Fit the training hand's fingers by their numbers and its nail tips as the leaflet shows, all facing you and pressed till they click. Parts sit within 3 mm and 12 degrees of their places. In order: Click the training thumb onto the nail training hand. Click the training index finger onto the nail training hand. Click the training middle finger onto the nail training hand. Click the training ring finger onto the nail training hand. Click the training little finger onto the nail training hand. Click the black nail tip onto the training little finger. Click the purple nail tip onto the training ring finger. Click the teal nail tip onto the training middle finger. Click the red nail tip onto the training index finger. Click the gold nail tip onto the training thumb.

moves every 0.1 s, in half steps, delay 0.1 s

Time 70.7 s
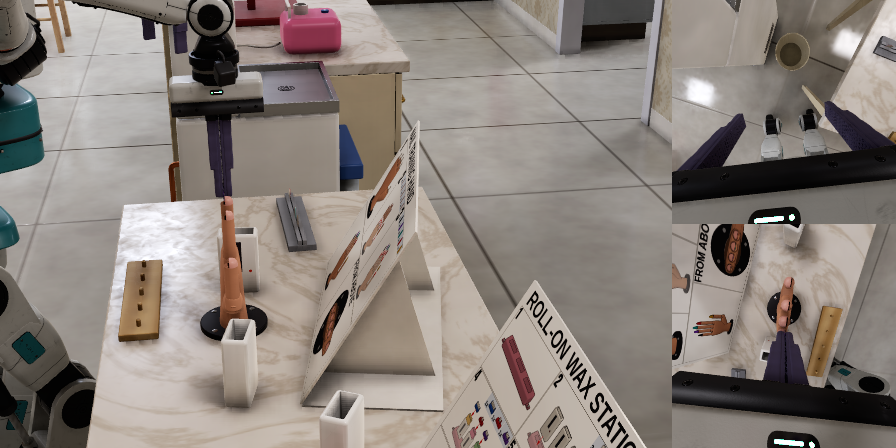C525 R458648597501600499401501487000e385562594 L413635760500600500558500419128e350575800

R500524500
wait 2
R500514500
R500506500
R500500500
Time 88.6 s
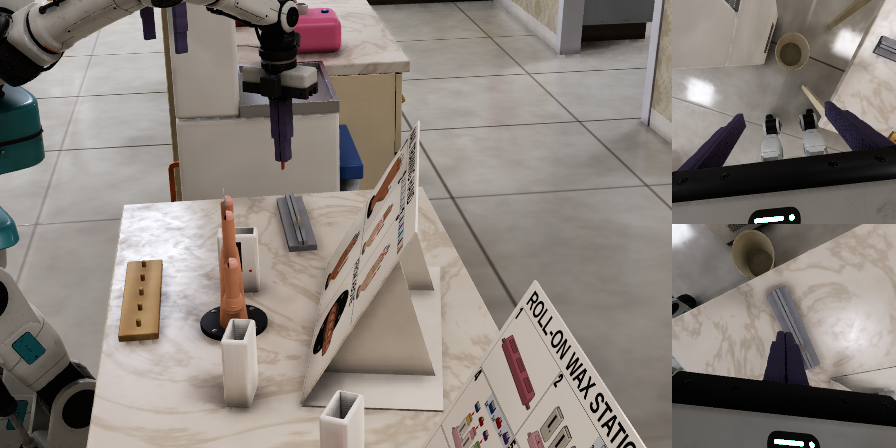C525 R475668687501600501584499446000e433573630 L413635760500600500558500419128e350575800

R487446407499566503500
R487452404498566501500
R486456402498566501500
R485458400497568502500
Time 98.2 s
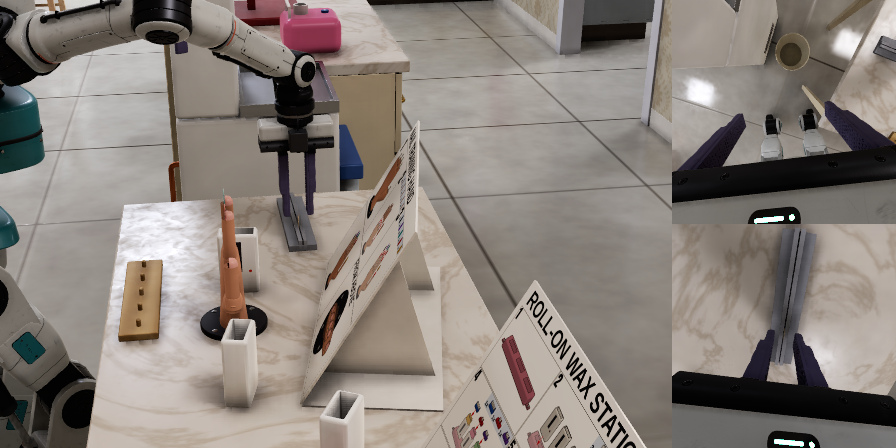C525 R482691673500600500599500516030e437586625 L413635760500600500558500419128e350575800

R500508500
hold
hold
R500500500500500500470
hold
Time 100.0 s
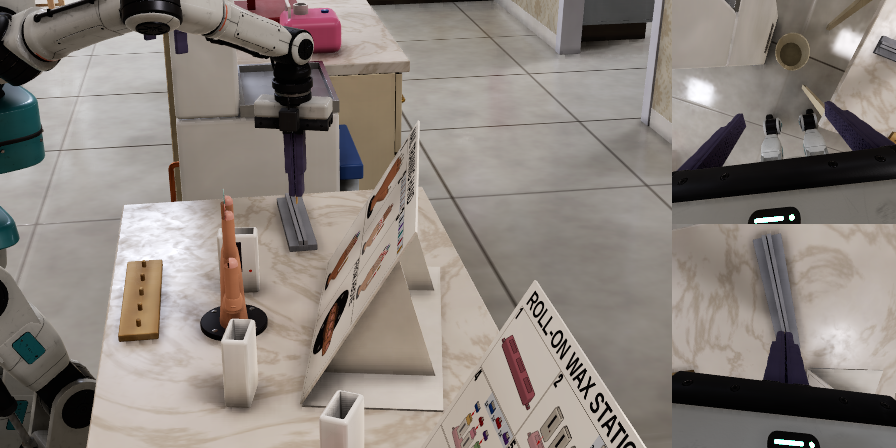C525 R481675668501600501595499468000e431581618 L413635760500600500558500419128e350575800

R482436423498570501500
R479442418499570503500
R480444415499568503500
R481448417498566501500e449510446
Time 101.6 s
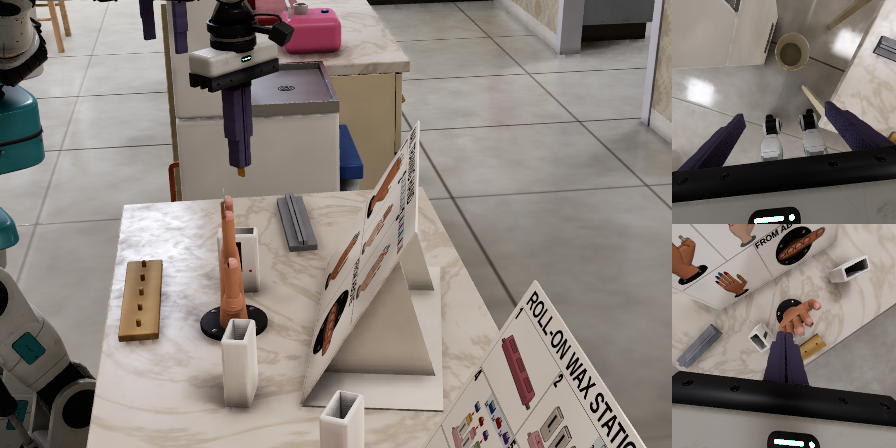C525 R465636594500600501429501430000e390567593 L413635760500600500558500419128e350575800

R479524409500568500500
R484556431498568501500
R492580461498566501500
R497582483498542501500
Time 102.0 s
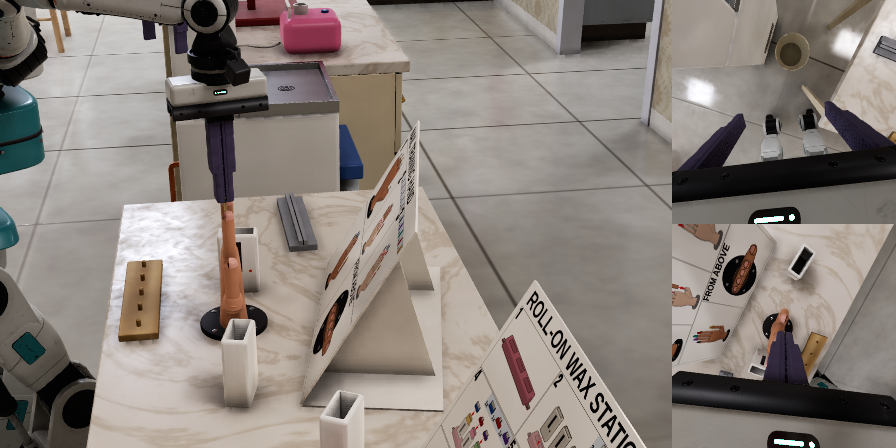C525 R461644577500600501403501475000e387567592 L413635760500600500558500419128e350575800

R500568496
R500548500
R500530500
R500514500
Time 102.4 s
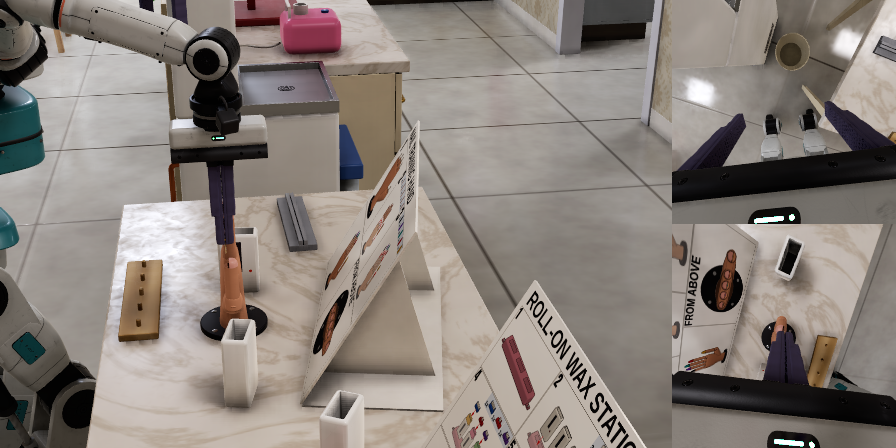C525 R460657576500600501401500487000e389570590 L413635760500600500558500419128e350575800

hold
hold
R500508500
R501514502500502500500
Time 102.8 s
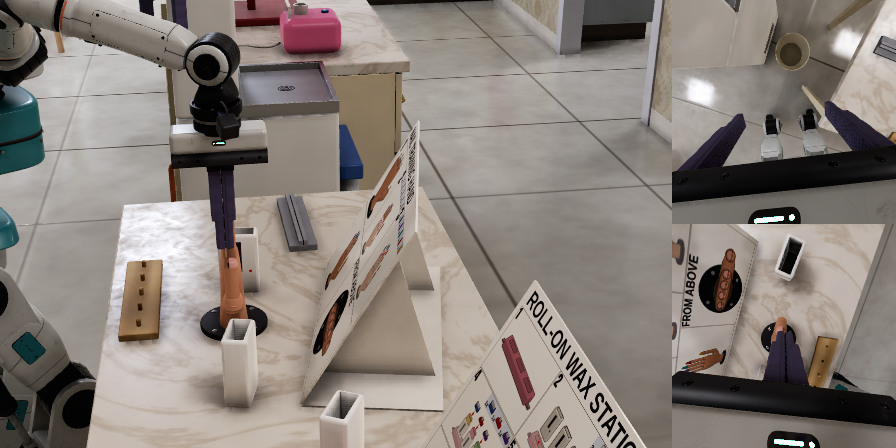C525 R460659575500600500401500487000e390571590 L413635760500600500558500419128e350575800

R503514501
R504510500
R504512500
R503514501
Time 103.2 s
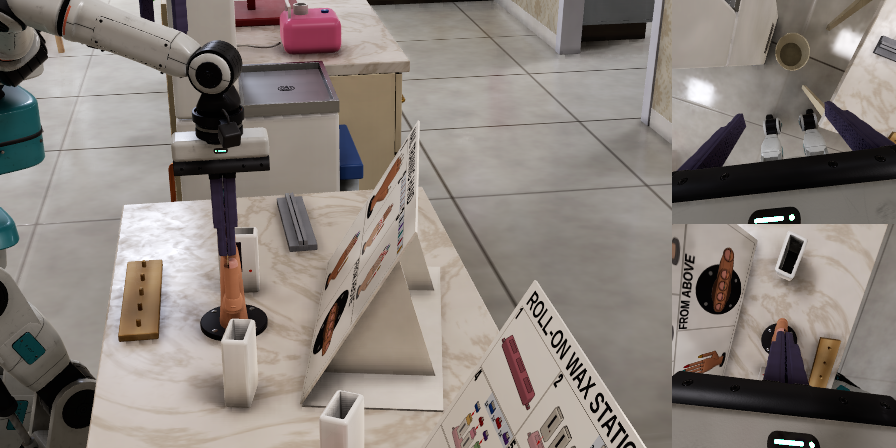C525 R461661576500600500401500488000e390572590 L413635760500600500558500419128e350575800

R500510500
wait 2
R500508500
R500512500
R498516501
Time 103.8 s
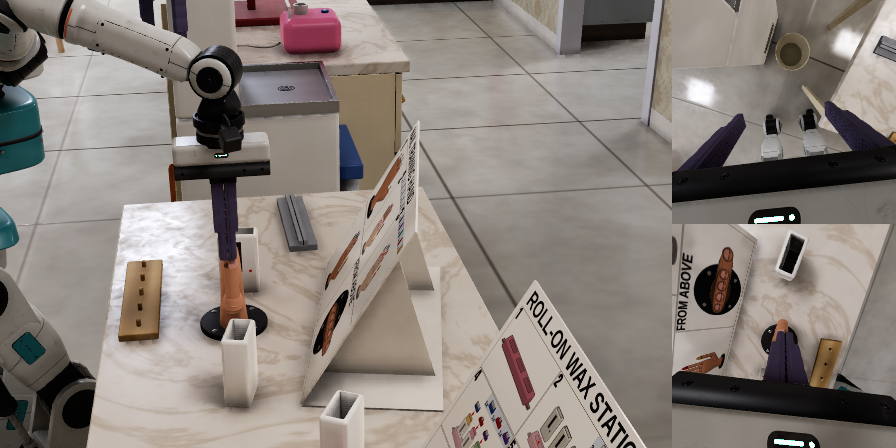C525 R461663576501600500401501488000e391572590 L413635760500600500558500419128e350575800

R498520501
R498524501
R500524500
R500526500
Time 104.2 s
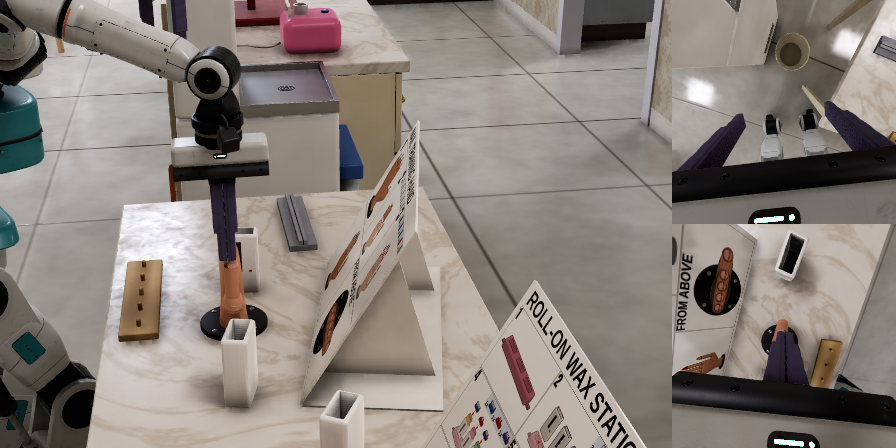C525 R461663576501600500401501488000e391572590 L413635760500600500558500419128e350575800

hold
hold
R500516500
R498506501
R500500500
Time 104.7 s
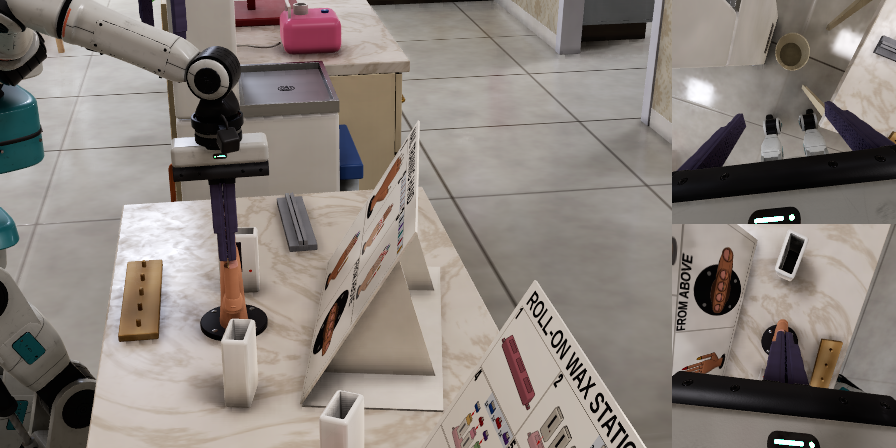C525 R461663576501600500401501488000e391572590 L413635760500600500558500419128e350575800

R500498500
R500496500
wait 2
R498498501
R500500500500500500530
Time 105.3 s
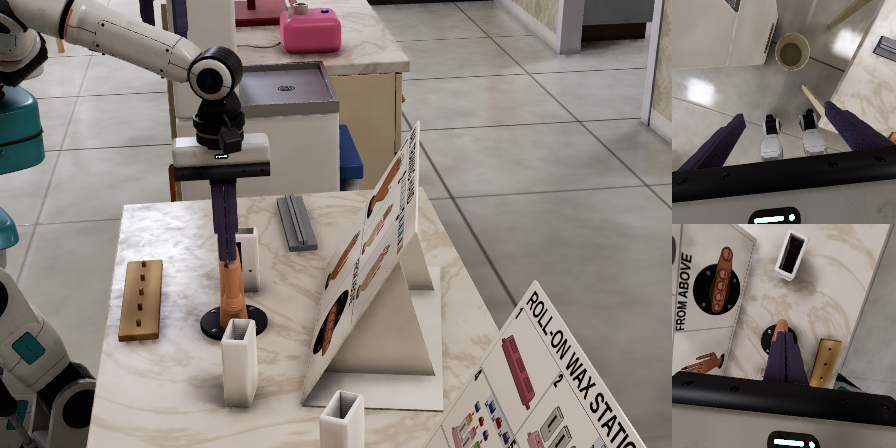C525 R461663576500600500401500487000e391572590 L414635760500600500558500419128e350575800

hold
hold
hold
hold
hold
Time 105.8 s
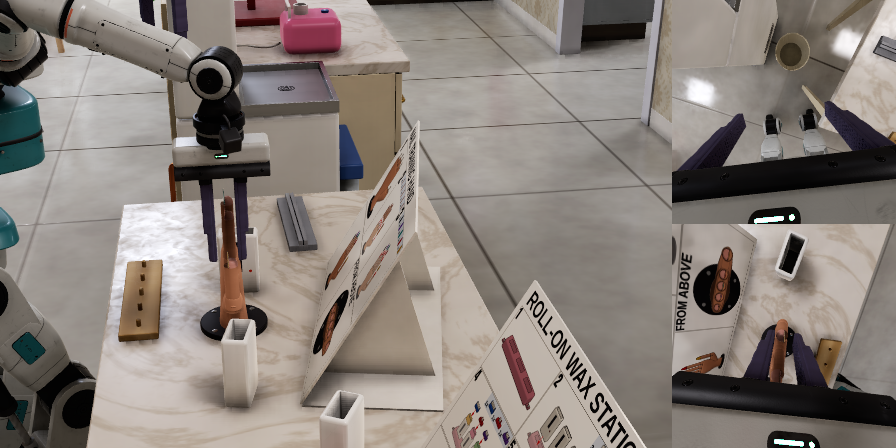C525 R461663576500600500401500487030e391572590 L413635760500600500558500419128e350575800

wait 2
R498486501
R498470501
R498448501e488488502
R500430504e485482506
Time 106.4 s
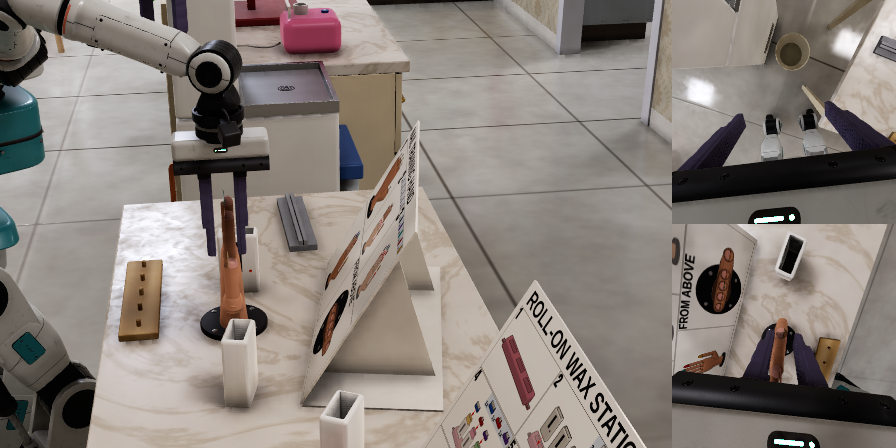C525 R461659576500600500401500487030e389570590 L413635760500600500558500419128e350575800

R497416511e484474512
R493408520
R488408536500500500500
R485418552
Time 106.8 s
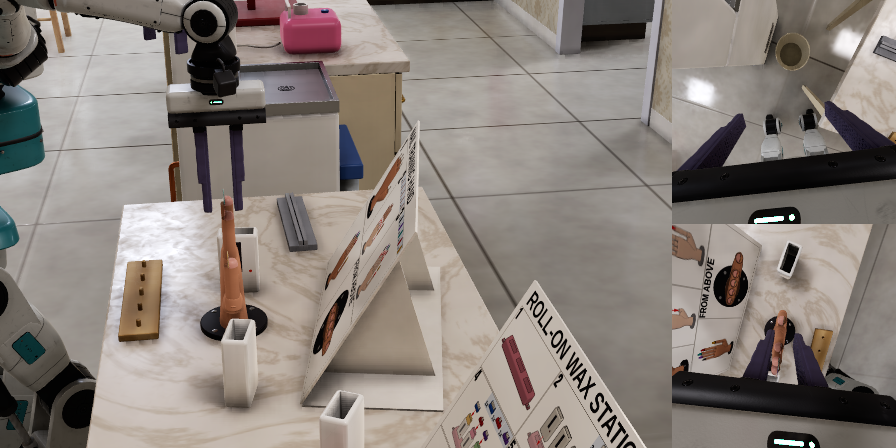C525 R460639579501600500401501487030e385563594 L413635760500600500558500419128e350575800

R479434569e472476511
R475452583e468500493
R472472589e474522478
R471490592e483526478
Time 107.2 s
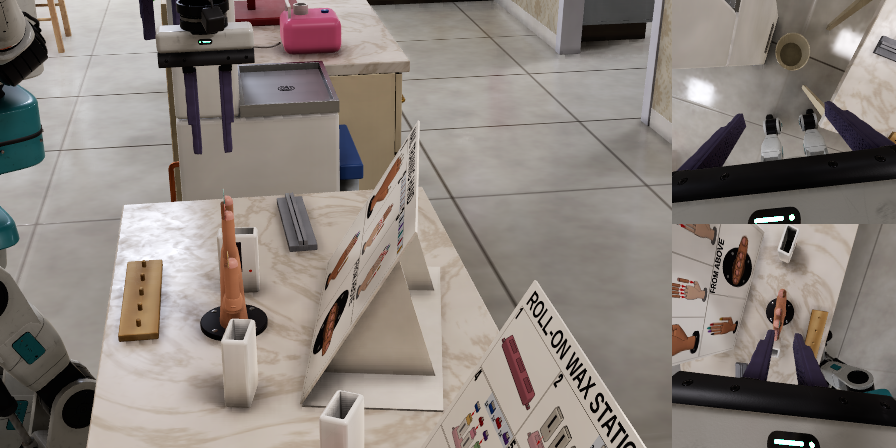C525 R455626595501600499401501487030e379562593 L413635760500600500558500419128e350575800

R472506594e493528479
R472518594e499520487
R475528583
R480532566
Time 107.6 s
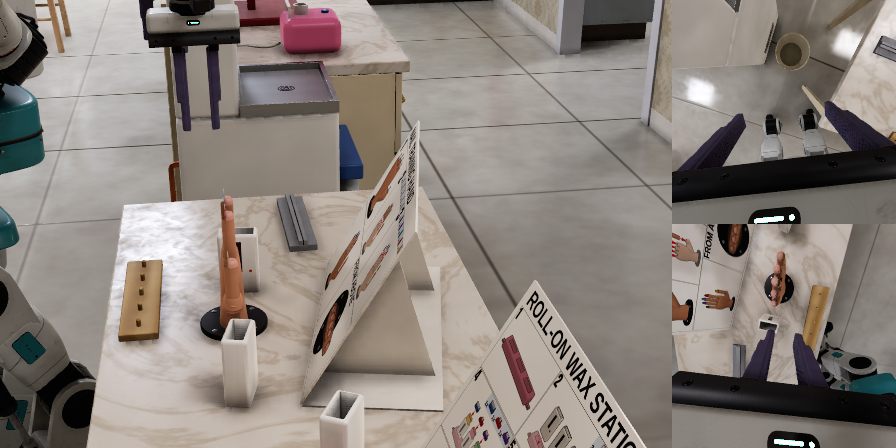C525 R449628615501600499401501487030e377565591 L413635760500600500558500419128e350575800

R488528544
R493522525
R497512511
R500504504
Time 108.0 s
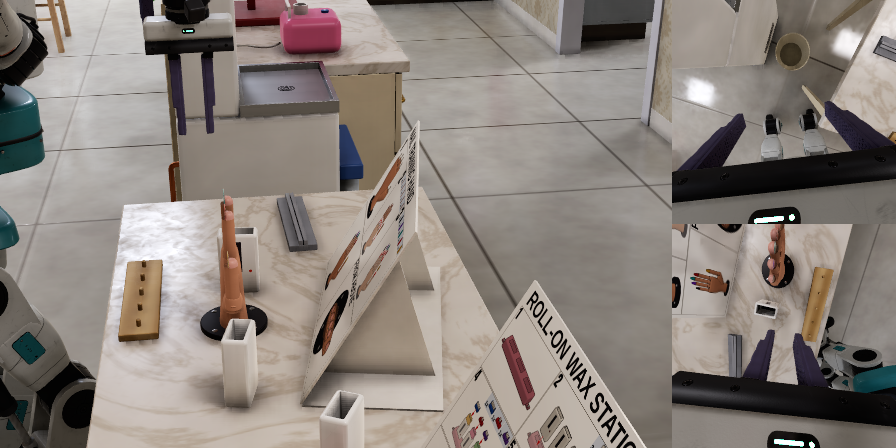C525 R446633623500600500401500487030e378565591 L413635760500600500558500419128e350575800

hold
hold
hold
hold
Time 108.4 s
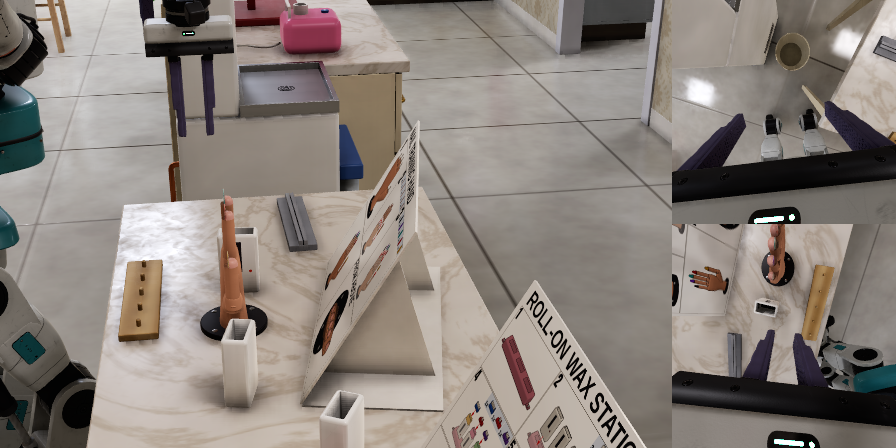C525 R446633624500600500401500487030e378565591 L413635760500600500558500419128e350575800

hold
hold
hold
hold
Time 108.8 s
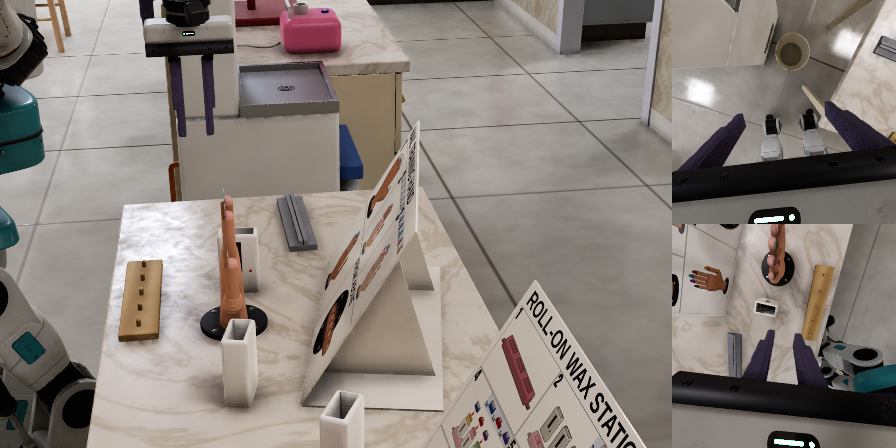C525 R446633624500600500401500487030e378565591 L413635760500600500558500419128e350575800

done
